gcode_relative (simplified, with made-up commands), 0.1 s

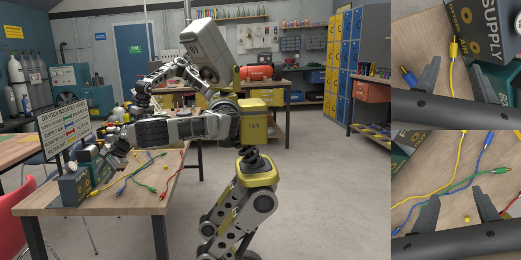R 444 -116 184, 18 -11 -98, -54 -84 0, 51. L 532 195 84, 61 -2 -79, 66 -55 52, 46. Base. Camera 74 1134 520, 8 -96 -27, -100 -7 -7

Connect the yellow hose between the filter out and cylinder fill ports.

T1 G91 G1 X11.1 Y-13.1 Z-16.7 A-0.7 B-1.2 C-3.4 S45.8
T2 G91 G1 X1.5 Y-0.1 Z-2.9 A0.0 B0.0 C0.0 S40.8
